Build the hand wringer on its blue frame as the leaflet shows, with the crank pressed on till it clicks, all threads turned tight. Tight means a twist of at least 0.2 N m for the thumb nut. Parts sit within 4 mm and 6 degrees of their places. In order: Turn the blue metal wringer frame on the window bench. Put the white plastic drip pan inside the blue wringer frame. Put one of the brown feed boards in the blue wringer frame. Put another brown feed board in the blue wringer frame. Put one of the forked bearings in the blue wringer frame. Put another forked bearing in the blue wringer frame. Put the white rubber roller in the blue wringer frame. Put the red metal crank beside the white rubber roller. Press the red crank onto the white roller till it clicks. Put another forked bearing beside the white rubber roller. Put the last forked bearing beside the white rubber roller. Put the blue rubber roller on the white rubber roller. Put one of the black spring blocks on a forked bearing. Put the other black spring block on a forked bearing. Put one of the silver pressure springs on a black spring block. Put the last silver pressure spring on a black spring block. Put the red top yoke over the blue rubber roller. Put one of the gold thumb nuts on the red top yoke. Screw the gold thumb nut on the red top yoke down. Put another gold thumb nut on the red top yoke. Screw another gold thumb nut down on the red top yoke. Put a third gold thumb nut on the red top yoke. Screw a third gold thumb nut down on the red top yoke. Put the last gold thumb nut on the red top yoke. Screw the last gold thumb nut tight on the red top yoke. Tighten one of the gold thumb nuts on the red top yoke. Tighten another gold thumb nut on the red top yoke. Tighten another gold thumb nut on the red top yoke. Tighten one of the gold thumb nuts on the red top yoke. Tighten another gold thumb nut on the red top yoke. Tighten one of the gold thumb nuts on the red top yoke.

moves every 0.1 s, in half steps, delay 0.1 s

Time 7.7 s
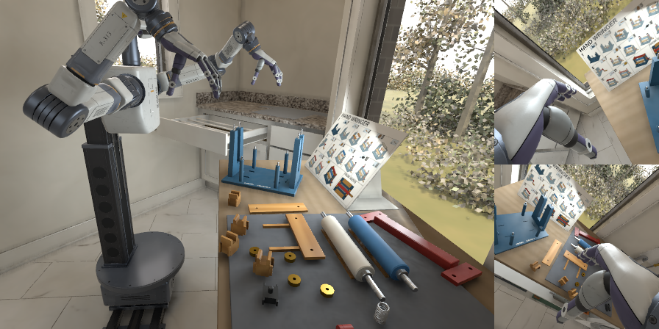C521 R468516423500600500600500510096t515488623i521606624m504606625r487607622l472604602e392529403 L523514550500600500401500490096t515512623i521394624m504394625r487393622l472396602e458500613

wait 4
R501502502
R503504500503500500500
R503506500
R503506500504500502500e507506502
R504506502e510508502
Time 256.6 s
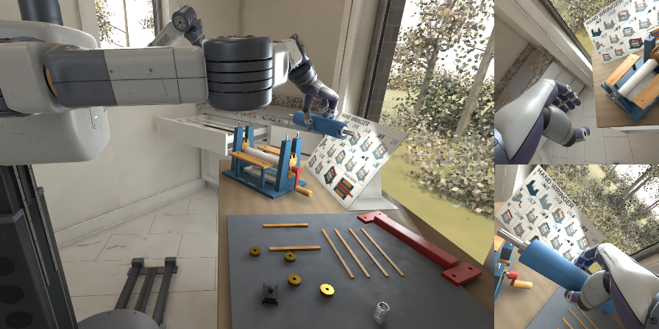C521 R553536444511599504590488543034t515521624i524571625m506571625r490542556l478541551e499502353 L469510520500600500412500453042t515482625i521425625m504424625r488424622l473422609e386504546

R437496603502482499500e497496572
R436494605501482502500e493496573
R436494605500482500500e489496581
R437494606500482500500e485500582
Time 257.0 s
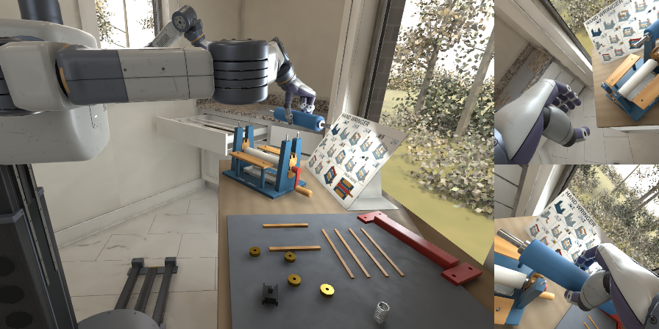C521 R541536464510599506584488553034t515521624i524571625m506571625r490542556l478541551e498501367 L469510520500600500412500453042t515482625i521425625m504424625r488424622l473422609e385503546

R439496605502482499500e482498585
R437498603502482499500e477498579
R438506600502482499500e473502584
R442518594502482499500e471510575
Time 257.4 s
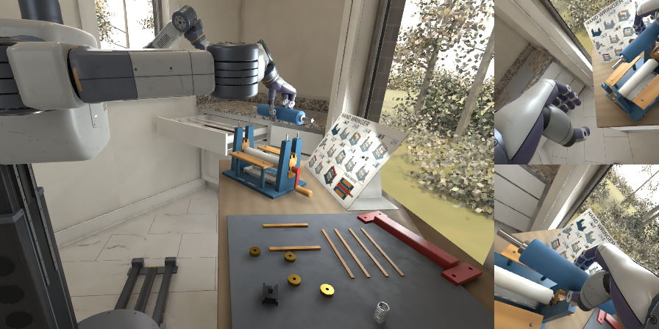C521 R529537484510599507577488563034t515521624i524571625m506571625r490542556l478541551e493502383 L469510520499600500412500453042t515482625i521425625m504424625r488424622l473422609e385503546

R456552572501486502500e477528557
R473584546e486544537
R488604520500498500500e492554519
R495604504e497556505
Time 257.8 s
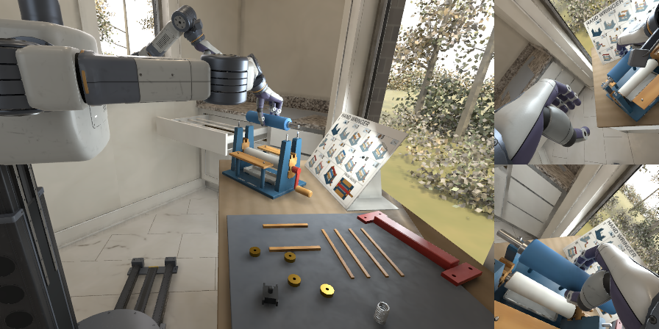C521 R523551495509599508573488567034t515521624i524571625m506571625r490542556l478541551e490509391 L469510520500600500412500453042t515482625i521425625m504424625r488424622l473422609e386504546

R499582498e497546497
R499556498e497532497
R497528500e498514501
Re500502500
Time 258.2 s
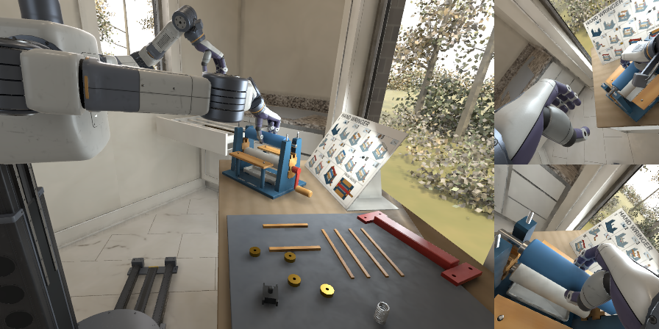C521 R523565495509599508573488567034t515521624i524571625m506571625r490542556l478541551e489516391 L469510520500600500412500453042t515482625i521425625m504424625r488424622l473422609e385503546

hold
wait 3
R499496498
hold
R497496497
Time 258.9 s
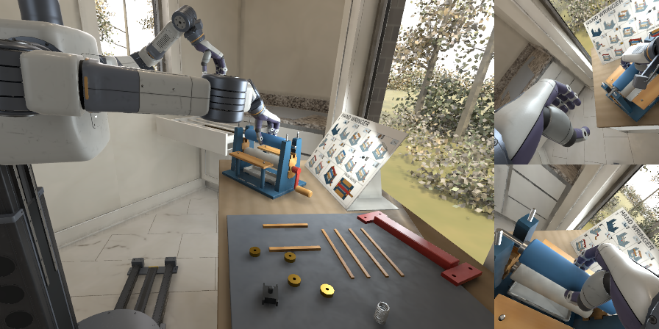C521 R523564495509599508573488567034t515521624i524571625m506571625r490542556l478541551e489516391 L469510520500600500412500453042t515482625i521425625m504424625r488424622l473422609e385503546

hold
hold
hold
R500500500
R500506500501498502500
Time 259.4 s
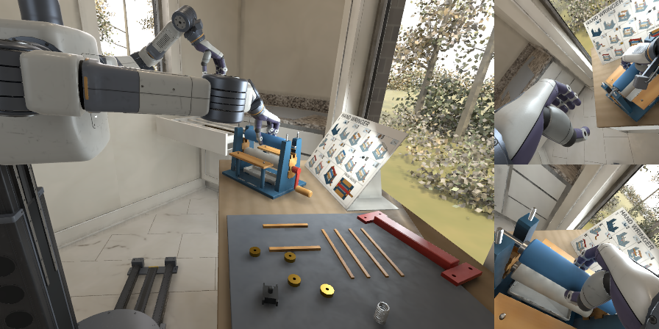C521 R523565495509599508573488567034t515521624i524571625m506571625r490542556l478541551e490516391 L469510520500600500412500453042t515482625i521425625m504424625r488424622l473422609e385503546

R499512498
R499512498
R499512498
R500512500
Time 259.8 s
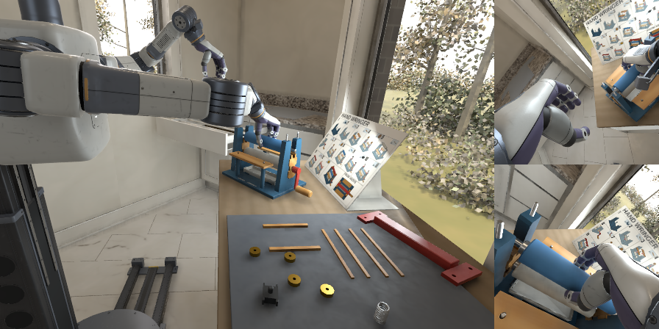C521 R523568495509599509572488568034t515521624i524571625m506571625r490542556l478541551e489518391 L469510520500600500412500453042t515482625i521425625m504424625r488424622l473422609e385503546

R499514498t502535488m500484495r500501500
R499512498
R499512498
R500510500
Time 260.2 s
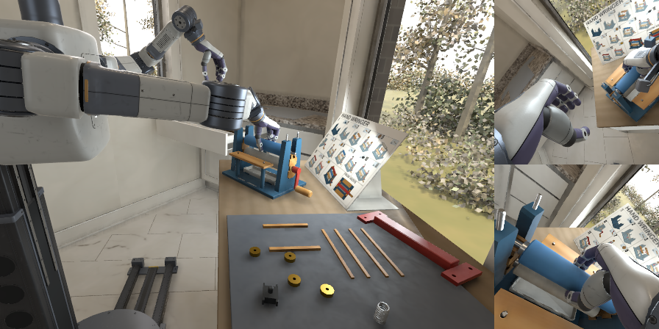C521 R523571495509599509572488568034t514522624i524571625m506571625r490543556l478541551e489520391 L469510520500600500412500453042t515482625i521425625m504424625r488424622l473422609e385503546

R500508500
hold
hold
hold
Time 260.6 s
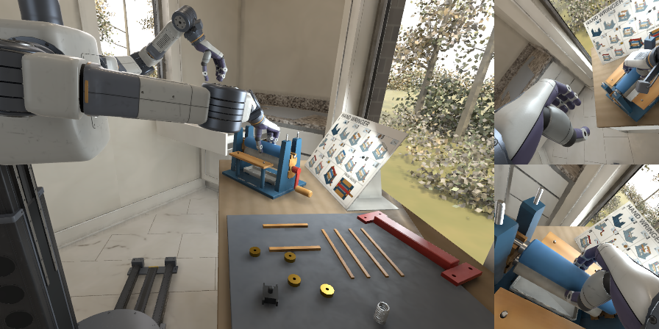C521 R523572495509599509573488568034t514521624i524571625m506571625r490543556l478541551e489520391 L469510520500600500412500453042t515482625i521425625m504424625r488424622l473422609e385503546

hold
hold
hold
R498494501
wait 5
R499498498t502527492i498486497m500488496
Rt501509498i499495499m500496499
Rt500499500i500501500m500501500
Rt500497500i500503500m500503500
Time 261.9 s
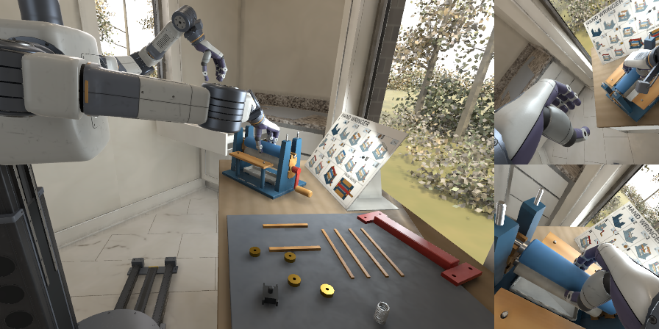C521 R523573495509599509572488568036t515520624i523571626m507571625r490543556l478541551e489521391 L469510520500600500412500453042t515482625i521425625m504424625r488424622l473422609e385503546

Rt500496500i500505500m500505500
Rt500490500i500512500m500512500r500498503l501499504
R500502500i500510500m500509500r500497504l500499503
Rt500495500i500505500m500505500r500498506l501498505
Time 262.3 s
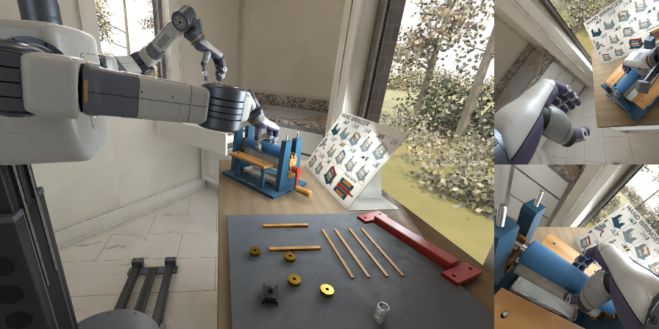C521 R523572495509599509572487568053t515512625i523581626m507581626r490542558l478541553e489520391 L468510520500600500412500453042t515482625i521425625m504424625r488424622l473422609e385503546

Rt501500500l500499503
Rt500502500l500500503
Rr500500502l500500503
Rt500501500r500500502l501500502
